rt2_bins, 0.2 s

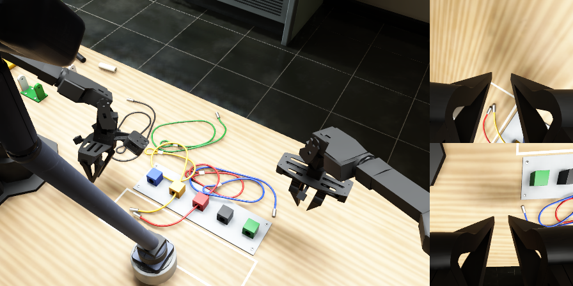R 230 -248 128, -1 -1 -100, 4 100 -1, 20. L 99 230 63, -40 -1 -92, 89 25 -39, 27. Camera -313 -285 893, 59 28 -75, 47 -88 3

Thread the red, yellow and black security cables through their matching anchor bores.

0 130 156 119 128 127 68 161 161 134 144 127 118 127 152
